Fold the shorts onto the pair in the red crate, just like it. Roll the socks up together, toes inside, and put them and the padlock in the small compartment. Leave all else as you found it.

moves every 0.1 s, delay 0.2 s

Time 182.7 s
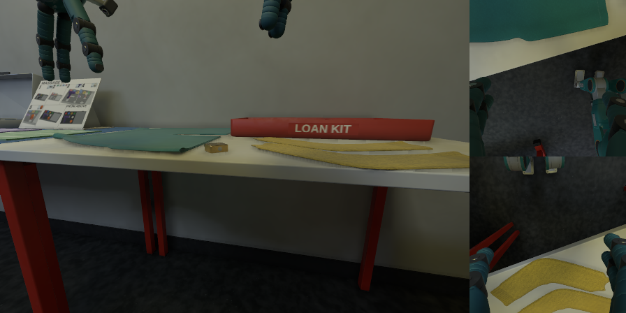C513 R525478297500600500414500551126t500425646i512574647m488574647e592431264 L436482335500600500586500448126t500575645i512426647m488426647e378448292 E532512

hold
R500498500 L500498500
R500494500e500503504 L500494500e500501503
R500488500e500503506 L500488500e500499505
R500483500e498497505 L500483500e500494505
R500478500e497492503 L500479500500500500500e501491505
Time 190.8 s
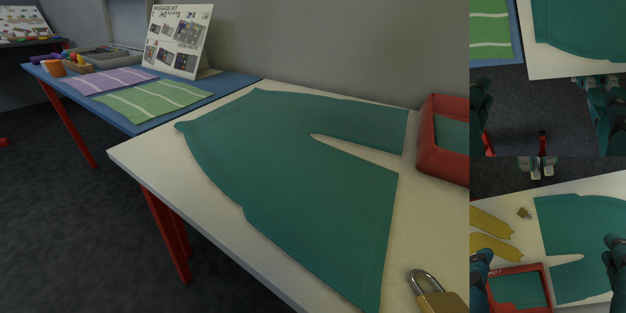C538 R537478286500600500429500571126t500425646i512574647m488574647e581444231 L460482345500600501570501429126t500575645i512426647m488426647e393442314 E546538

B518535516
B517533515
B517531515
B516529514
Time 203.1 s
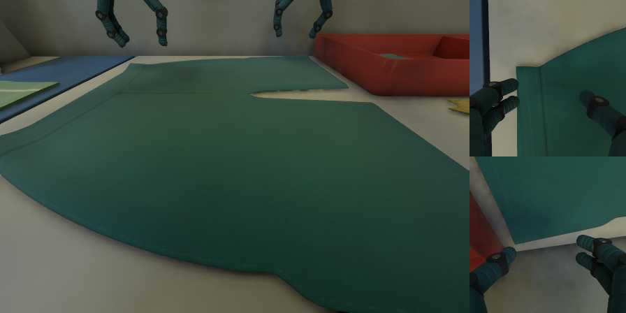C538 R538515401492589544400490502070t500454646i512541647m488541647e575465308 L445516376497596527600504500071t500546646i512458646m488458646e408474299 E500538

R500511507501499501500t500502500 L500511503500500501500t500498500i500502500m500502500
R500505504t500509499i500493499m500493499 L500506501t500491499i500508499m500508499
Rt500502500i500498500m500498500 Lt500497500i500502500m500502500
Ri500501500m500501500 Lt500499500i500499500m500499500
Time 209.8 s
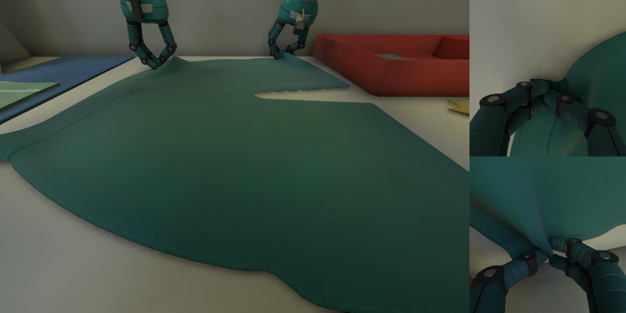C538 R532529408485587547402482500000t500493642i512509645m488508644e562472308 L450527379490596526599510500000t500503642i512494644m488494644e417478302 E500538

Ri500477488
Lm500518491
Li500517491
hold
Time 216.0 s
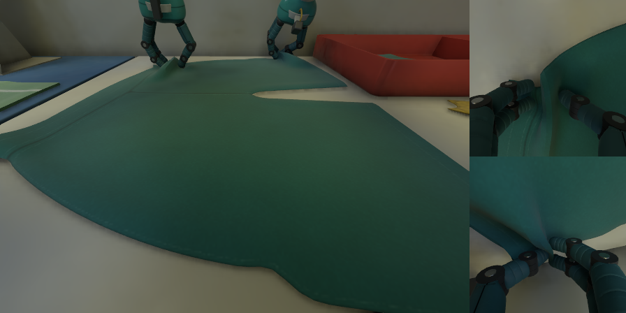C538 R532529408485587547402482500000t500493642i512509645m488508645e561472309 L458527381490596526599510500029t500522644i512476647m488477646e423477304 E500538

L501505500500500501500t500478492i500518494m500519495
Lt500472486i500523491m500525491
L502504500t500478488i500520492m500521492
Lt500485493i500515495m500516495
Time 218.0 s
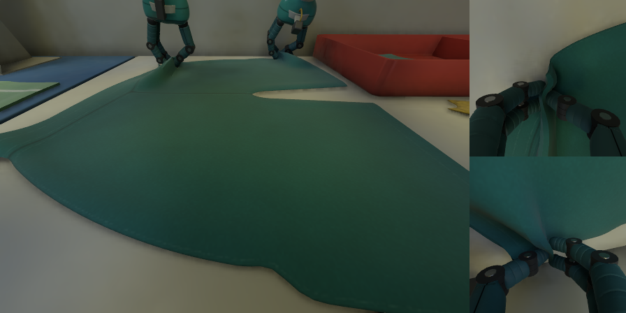C538 R531529408485587547402482500000t500493642i512509645m488508645e561472308 L459527381487596526599513500000t500506641i512490644m488490644e426477305 E500538

R500482492502500497500e522490500 L500488496504500497500t500478487
R499479490502501497500 L500486495504501497500
R499477489502501497500 L501485494504501498500
R499477488502500498500 L501486493505500498500t500478486
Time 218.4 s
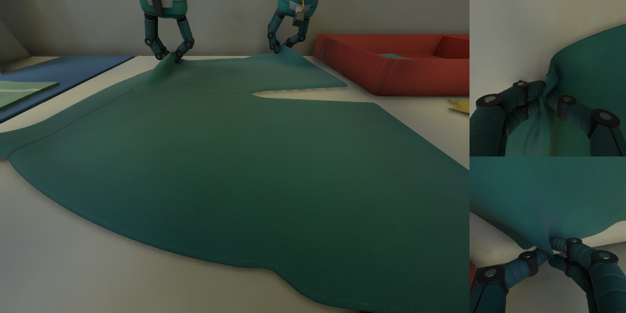C538 R531524405487586549401486500000t500493642i512509645m488508645e568470308 L460524380490595530599511500000t500506641i512490645m488490644e421477303 E500538

R500478487502500498500 L500487493505500498500
R500478486502500498500t500524485 L500488493504500498500
R499478486501500498500 L500488492504500498500
R500478486501500498500 L500489492504500499500
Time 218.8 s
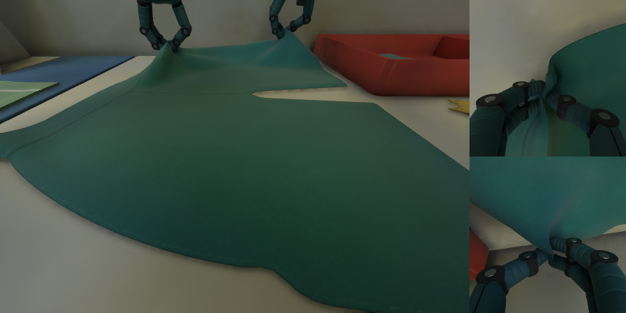C538 R531514400491585552401489500000t500493642i512509645m488508644e577465307 L460518377493593537600508500000t500506641i512490645m488490644e415477301 E500538

R499479485502500499500 L500490492504501499500
R499479485502500499500 L500490492504501499500e488496496
R500480485502500498500e511486496 L500490491504500498500
R500480484502500498500 L500490491504500498500
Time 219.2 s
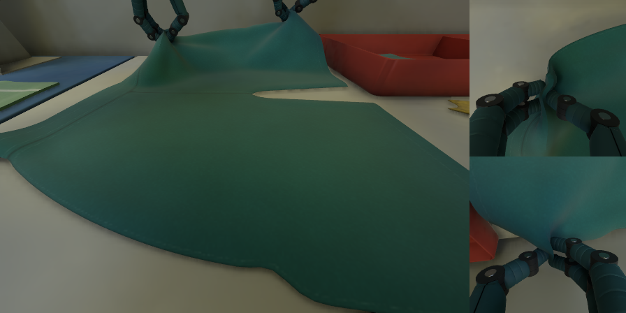C538 R531504394493584554400492500000t500493642i512509645m488508644e584460305 L460513374495590543600506500000t500506641i512490645m488490644e410476299 E500538

R499480483502500498500 L500490492504500499500
R500482483 L501491492503500499500m500521490
R500481484501501499500 L500490492503500499500
R499481483502500499500 L499490491503500499500
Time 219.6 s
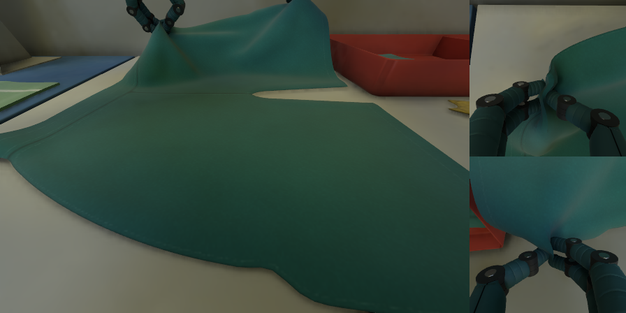C538 R531495387496582557400495500000t500493642i512509645m488508644e589455304 L460508370497587549600504500000t500506641i512490645m488490644e405475297 E500538

R499482482502500499500 L500491491503500499500
R500483481501500499500 L501491491502500499500
R500483481501500498500 L500491491502500499500
R499482481502500499500 L500491490503500499500
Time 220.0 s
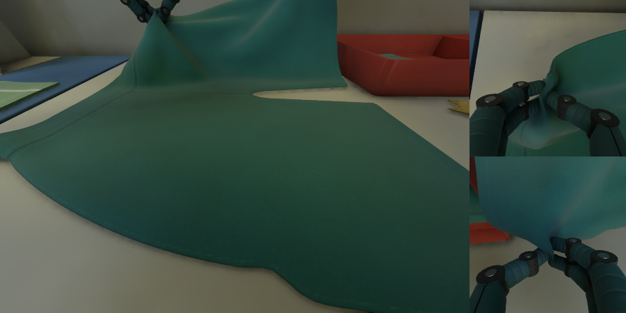C538 R531487379497580560400496500000t500494642i512508645m488507644e593451301 L461504366498584554600502500000t500506641i512490645m488490645e402475296 E500538

R500483481502500499500 L500492490503500500500
R500484480501500499500 L500491491503500500500
R500484480501500499500 L500491491503500499500
R499485481501500499500e505489495 L500492491502500499500
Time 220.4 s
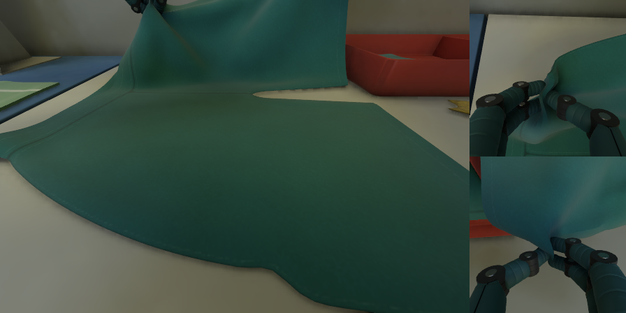C538 R531479371498578562400498500000t500494642i512508645m488507644e597447299 L461500362499582557600501500000t500506641i512490645m488490645e400474294 E500538

R500487483501500499500e505489495 L500493492502500499500
R500490487501500499500 L500495494
R500493491 L499497495501500500500
R500496495
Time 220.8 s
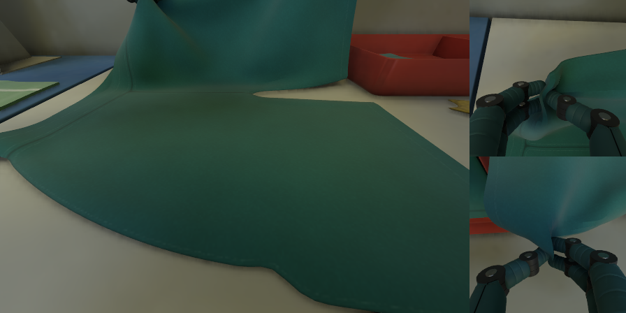C538 R531472363499577564400499500000t500494642i512508645m488507644e599443297 L461496359500580560600500500000t500506641i512490645m488490645e398473293 E500538

hold
L501500500
hold
hold
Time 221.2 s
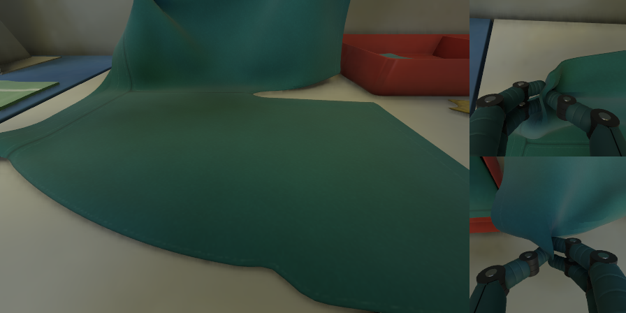C538 R531470360500577564400500500000t500494642i512508645m488507644e600442296 L461495357500579561600500500000t500506641i512490645m488490645e397473293 E500538

hold
hold
R500500499
hold
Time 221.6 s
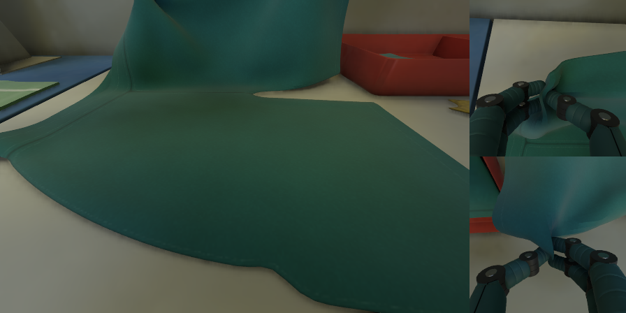C538 R531470360500577564400500500000t500494642i512508645m488507644e599442296 L461495357500579561600500500000t500506641i512490645m488490645e397473293 E500538

hold
R500500500
hold
R500501500 L500501500
Re500498500 Le498495498
R500501500e500495499 L500501500e498493496
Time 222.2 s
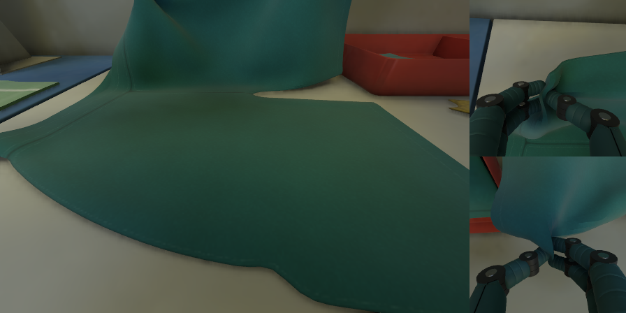C538 R531470360500577564400500500000t500494642i512508645m488507644e600442296 L461495357500579561600500500000t500506641i512490645m488490645e397473293 E500538

R500501500e500492498 L499501500e499492495
Re500490497 L500503499e499492494
R500503500e500488496 Le500490493
Re499486495 L500501500e500487491
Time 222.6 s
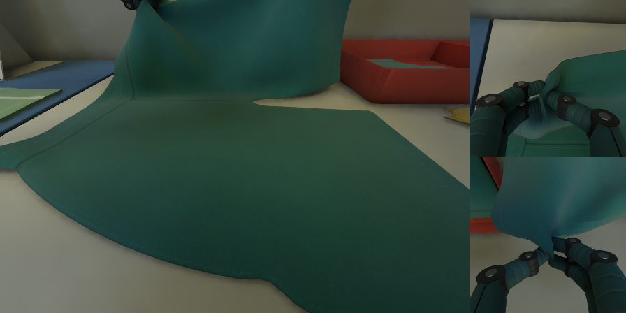C538 R531475359500577564400500500000t500494642i512508645m488507644e600444295 L461500357500579561600500500000t500506641i512490645m488490645e397474291 E500538

Re499485493 L500502500e501486490
Re498484493 Le502485489
Re497485492 L501502499e502485488
Re496485491 Le503484487
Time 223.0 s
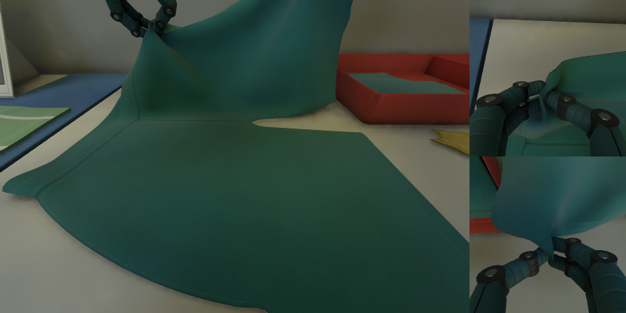C538 R531485358500577564400500500000t500494642i512508645m488507644e600448291 L461510356500579561600500500000t500506641i512490645m488490645e397479286 E500538

R500501500e495485490 Le504485487
R500500500e494486490 L500501499e505487488
Re495489491 L500500499e505489489
R500499500e495491492 Le504490491
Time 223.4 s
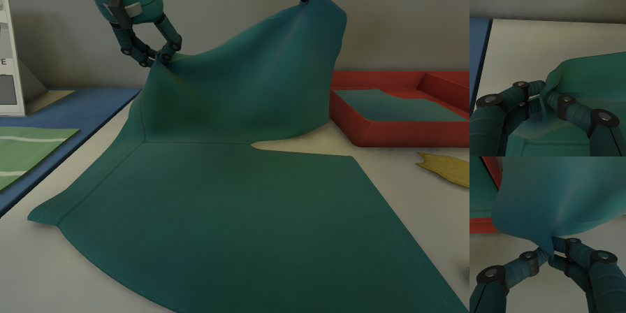C538 R531497357500577564400500500000t500494642i512508645m488507644e598453286 L461522355500579561600500500000t500506641i512490645m488490645e399484280 E500538

R500498500e496494494 L500499500e503493493
Re498496496 L500498500e502496496
L500498500e500498498
L500499500
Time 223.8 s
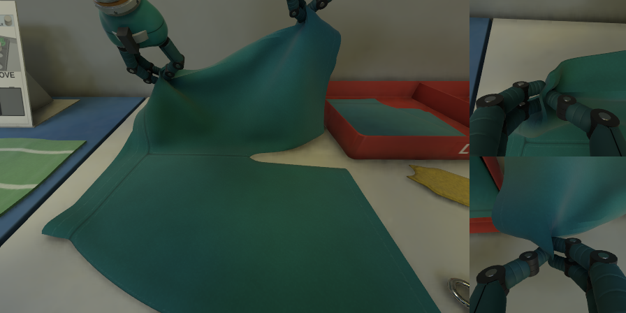C538 R531504357500577564400500500000t500494642i512508645m488507644e596456282 L461529354500579561600500500000t500506641i512490645m488490645e401486276 E500538

hold
hold
hold
hold
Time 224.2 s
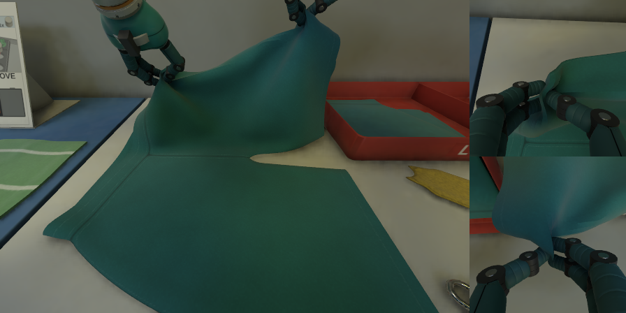C538 R531504357500577564400500500000t500494642i512508645m488507644e596456282 L461529354500579561600500500000t500506641i512490645m488490645e401486275 E500538

hold
L500499500
hold
hold
B499500500
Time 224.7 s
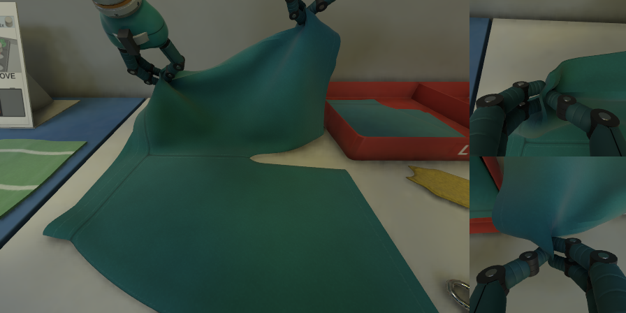C538 R531504357500577564400500500000t500494642i512508645m488507644e596455282 L461529354500579561600500500000t500506641i512490645m488490645e401486276 E500538

B492500500
R500499499 B480500500
B466500500
B454500500
B445500501
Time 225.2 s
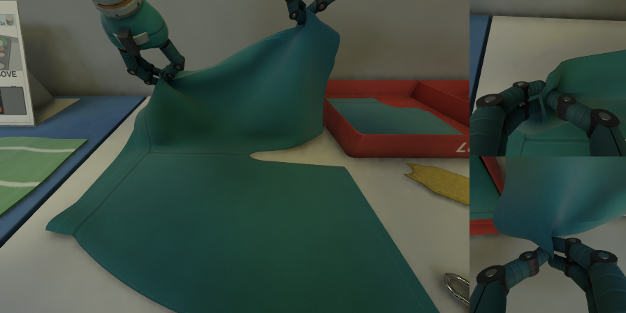C538 R531504357500577564400500500000t500494642i512508645m488507644e596455281 L461529354500580561600500500000t500506641i512490645m488490645e401486274 E500538

B441500501
B441500500
B444500500
B451500501
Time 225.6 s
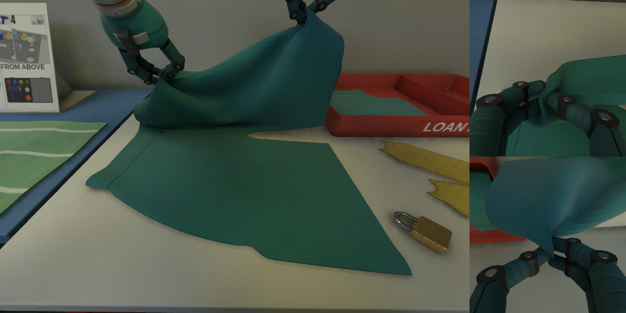C538 R531504357500577564400500500000t500494642i512508645m488507644e596455282 L461529354500579561600500500000t500506641i512490645m488490645e401486276 E500538

B462500501
B475500500
B489500500
hold
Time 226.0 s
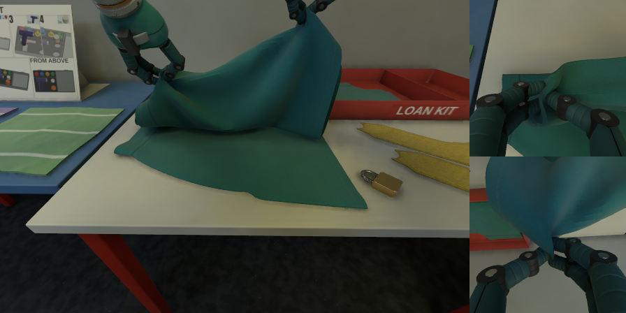C538 R531503357500577564400500500000t500494642i512508645m488507644e596455283 L461528354500579561600500500000t500506641i512490645m488490645e401486277 E500538

hold
hold
hold
hold
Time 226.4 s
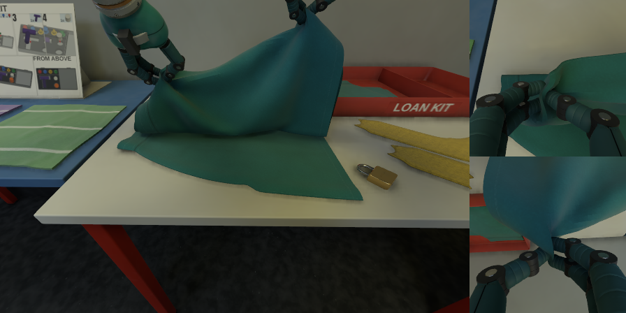C538 R531504357500577564400500500000t500494642i512508645m488507644e596455281 L461529354500579561600500500000t500506641i512490645m488490645e401486275 E500538

hold
hold
hold
hold
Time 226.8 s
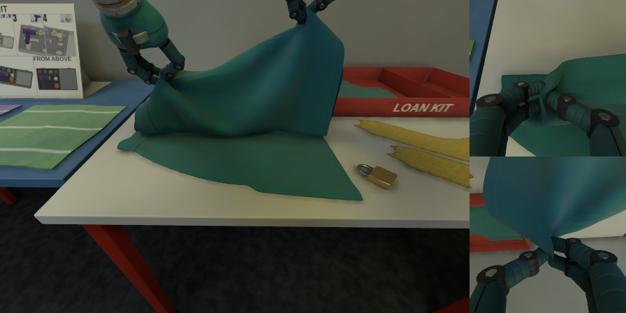C538 R531504357500577564400500500000t500494642i512508645m488507644e596455282 L461529354500579561600500500000t500506641i512490645m488490645e401486276 E500538

hold
R500500500 L500500500
hold
hold
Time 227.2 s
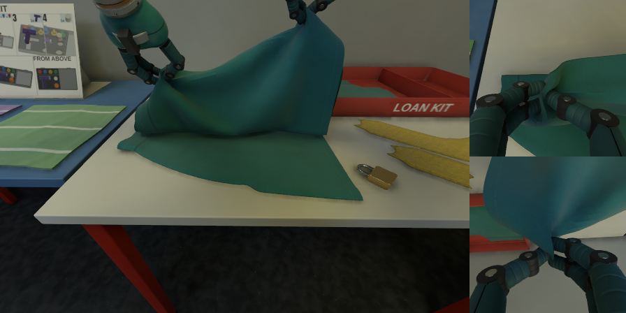C538 R531504357500577564400500500000t500494642i512508645m488507644e596455282 L461529354500579561600500500000t500506641i512490645m488490645e401486276 E500538

hold
hold
hold
hold
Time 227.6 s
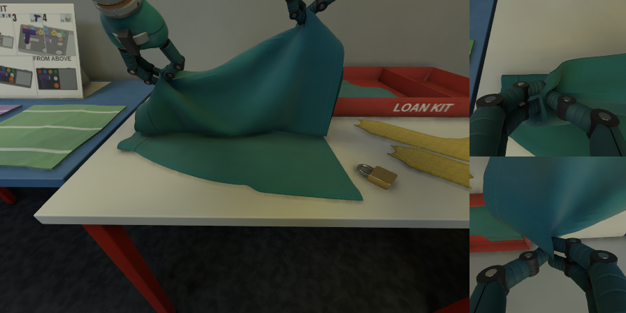C538 R531504357500577564400500500000t500494642i512508645m488507644e596455282 L461529354500579561600500500000t500506641i512490645m488490645e401486276 E500538

hold
hold
hold
hold
hold
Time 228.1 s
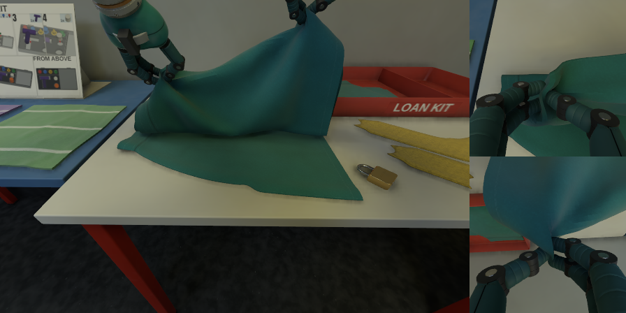C538 R531504357500577564400500500000t500494642i512508645m488507644e596455282 L461529354500579561600500500000t500506641i512490645m488490645e401486276 E500538

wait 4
R500498503501500500500 L500496503501500500500
R500495506502500500500 L500492507502500500500
R500492510504500500500 L500487511504500500500
R500491514505500500500 L500484514505500500500
R500491517506500500500 L500483517506500500500
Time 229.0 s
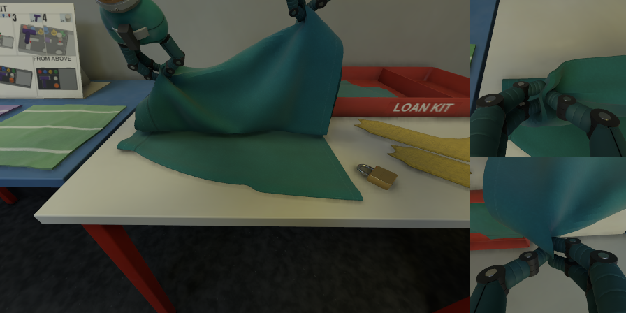C538 R531502359500575566400500500000t500494642i512508645m488507644e596455282 L461526356500578563600500500000t500506641i512490645m488490645e401486276 E500538

R500491518507500500500 L501483519507500499500
R501493519507500499500 L501486519507500499500
R500495520507500499500 L500488520507500500500
R499497520507500500500 L500492520507500500500e505497503
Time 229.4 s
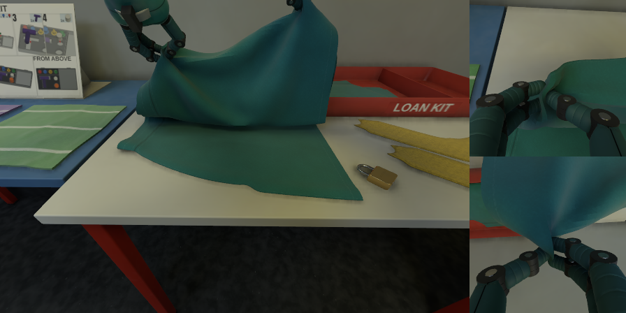C538 R531498366500569573400500500000t500494642i512508645m488507644e594455283 L461519364500572570600500500000t500506641i512490645m488490645e403484277 E500538

R500498521507500500500 L501495520507500500500
R501499522507500500500 L501498521508500500500
R500502524508500500500 L501501522509500499500
R500504525509500500500 L500503523509500499500i500522489
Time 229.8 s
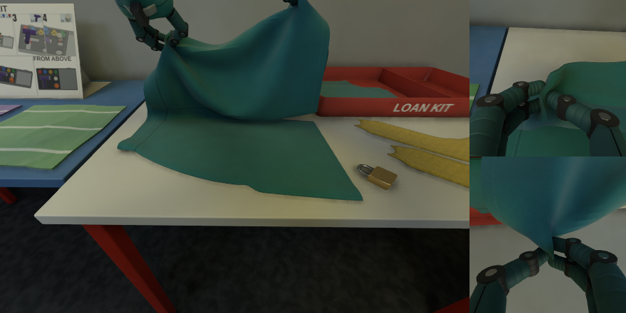C538 R531497376500561579400500500000t500494642i512508645m488507644e591457284 L461516373500564577600500500000t500506641i512490645m488490645e406483279 E500538

R500505525509500500500 L500504524509500500500
R500505525509500500500 L500504523509500500500
R500507523509500500500 L501505521509500500500t500477486
R500509520508500500500 L501506520508500499500e513516500
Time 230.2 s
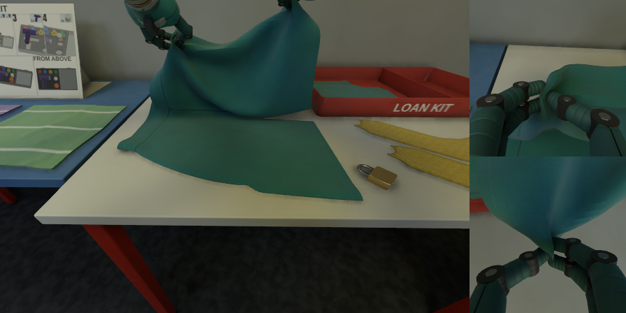C538 R531499387500551586400500500000t500494642i512508645m488507644e587462286 L461517384500553585600500500000t500506641i512490645m488490645e410487280 E500538

R500509518507500500500 L501507518507500499500e514521499
R500512516506500500500e489511503 L501510515507500500500e515523497
R500517514505500500500 L500515514507500500500m500522489e516523496
R501518513505500500500 L500518514507500499500e519523495
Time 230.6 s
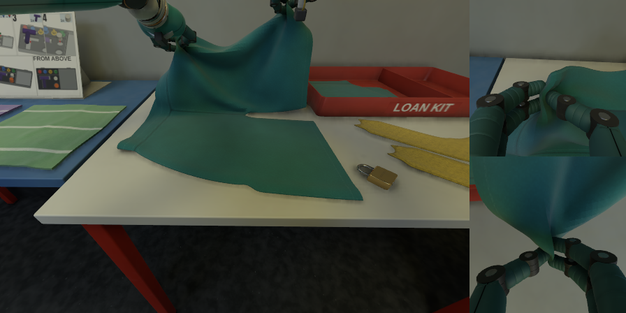C538 R530502396500541591400500500000t500494642i512508645m488507644e582468288 L461520392500544590600500500000t500505641i512490645m488490645e416494280 E500538

R501523512504500500500 L500522512506499500500e520523495
R500523510504500500500 L500523510506499500500e520521494
R500522508504500500500 L500523508505500500500e520519494
R500516505504500500500 L500517505504500500500e517514495
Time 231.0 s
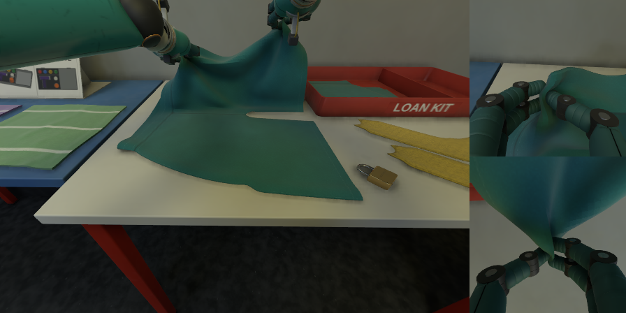C538 R531511402500535594400500500000t500494642i512508645m488507644e576475289 L461528398500536593600500500000t500505641i512490645m488490645e424503279 E500538

R500514502 L500514502503500500500e513510496
R500508501 L500507501e507506498
L500502500
hold
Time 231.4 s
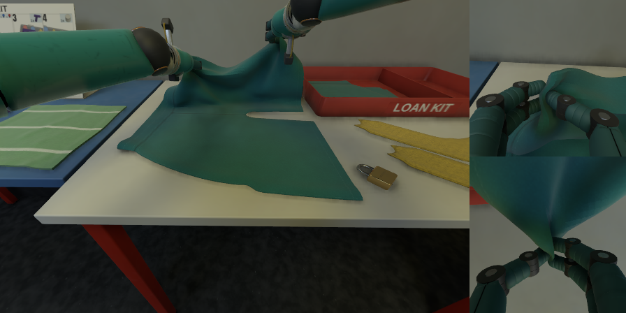C538 R531518404500531595400500500000t500494642i512508645m488507644e572482288 L461536400500531595600500500000t500505641i512490645m488490645e431510277 E500538

hold
hold
hold
hold
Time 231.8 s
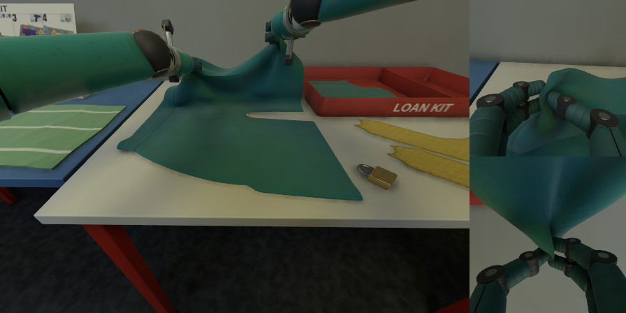C538 R531518404500531595400500500000t500494642i512508645m488507644e572482288 L461536400500531595600500500000t500505641i512490645m488490645e432510276 E500538

R500499501
hold
hold
hold
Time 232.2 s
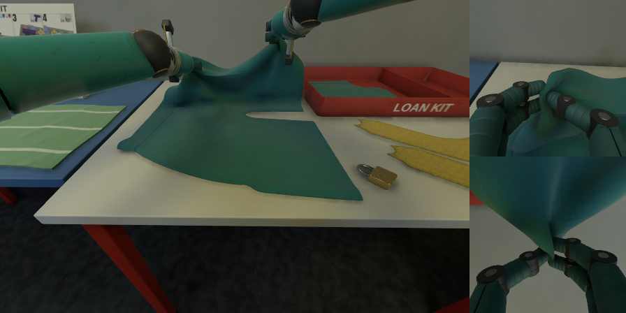C538 R531518404500531595400500500000t500494642i512508645m488507644e572482289 L461536400500531595600500500000t500505641i512490645m488490645e432510276 E500538

hold
R500502497 L500501498
R500505494 L500503495
R501508491499500500500 L500505492e498512492
R500509488498500500500 L499506489e497515490
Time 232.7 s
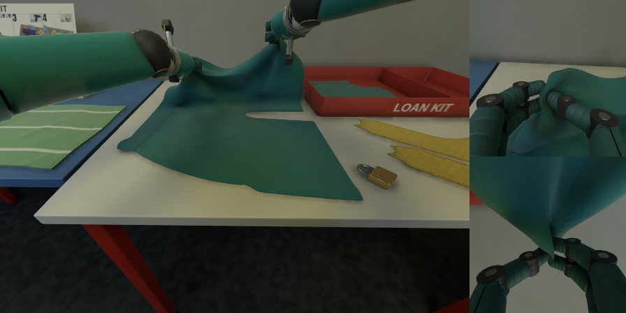C538 R531519404500531595400500500000t500494642i512508645m488507644e572482288 L461536400500531595600500500000t500505641i512490645m488490645e431511276 E500538

R500511486497500500500 L500507487e495515489
R500512485497500500500 L499507487e496515488
R500513484497500500500 L499508487e499516487
R499512483497500500500 L500507487
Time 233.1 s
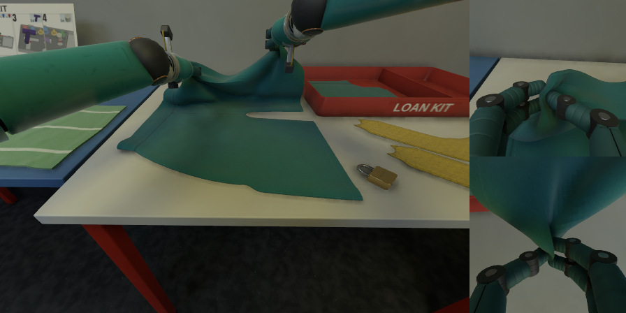C538 R531523398500534594400500500000t500494642i512508645m488507644e576483288 L461539395500531595600500499000t500505641i512490645m488490645e430516272 E500538

R500511483497500500500 L500506487
R500511483 L499506487
R500511484498500500500 L499506487500499499500
R500510484497500500500 L500505488
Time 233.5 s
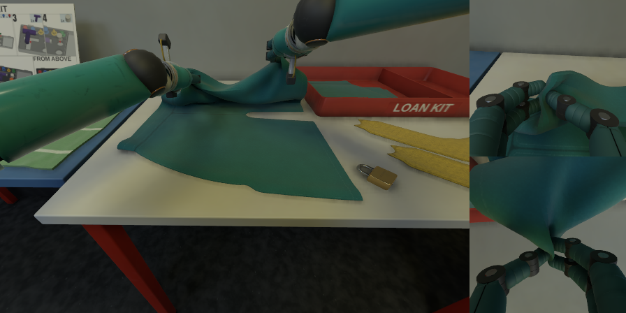C538 R531528391500538593400500500000t500494642i512508645m488507644e581485286 L461542390501531595600500499000t500505641i512490645m488490645e428522267 E500538

R500510483497500500500 L501505488501500500500
R500510482498500500500 L500505488
R499509482498500500500 L500504488501500500500
R499509482 L500503489
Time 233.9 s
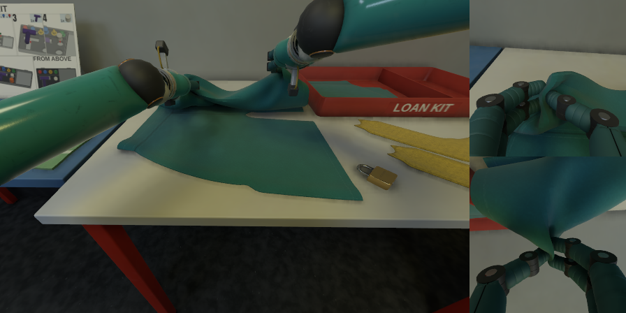C538 R531533384500541591400500500000t500494642i512508645m488507644e585486284 L461545384500531595600500500000t500505641i512490645m488490645e427527262 E500538

R500509481498500500500 L500504489501500500500
R499508482e508500497 L500504489e494506492
R499508482499500500500 L500503488501500500500
R500508481498500500500 L499503489
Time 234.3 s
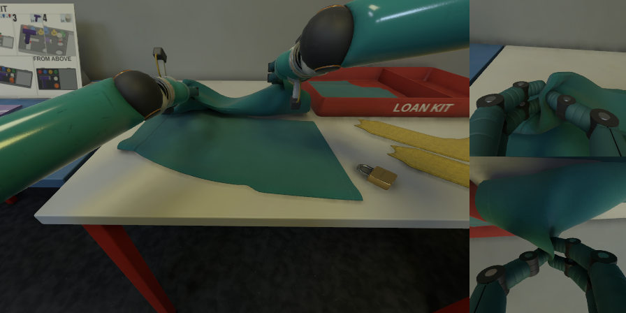C538 R531537375500544590400500500000t500494642i512508645m488507644e589488282 L461546379500529596600500500000t500505641i512490645m488490645e425530258 E500538

R500508480498500500500 L500503489501500500500
R499507481498500500500 L501502489
R499507481 L501503488501500500500
R500505481 L500502488
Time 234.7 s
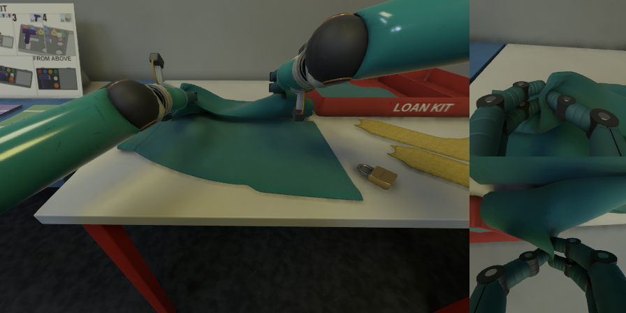C538 R531540367500546589400500500000t500494642i512508645m488507644e593489281 L461548374500528596600500500000t500505641i512490645m488490645e423533254 E500538

R500506480 L500502488501500499500
R499505481 L500502489
R499505480e504502497 L500502489501500500500e503509487
R499504480 L499501488e505510485
